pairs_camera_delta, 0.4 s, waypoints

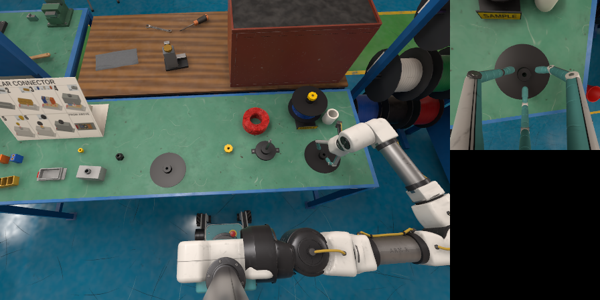R 463 8 985, 14 16 98, 87 45 -20, 54, tips 0 -34 200, 29 17 200, -29 17 200. Base. Camera 984, -1 -36 -93

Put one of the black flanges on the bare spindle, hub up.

position x=+5 y=+15 z=+39 rotation rx=-11.7 ry=-7.5 rz=+2.8 grip=+1 thumb thumb_x=+0 thumb_y=+0 thumb_z=+0 index index_x=+0 index_y=+0 index_z=+0 middle middle_x=+0 middle_y=+0 middle_z=+0 | base forward=+0 left=+0 turn_left=+0.0
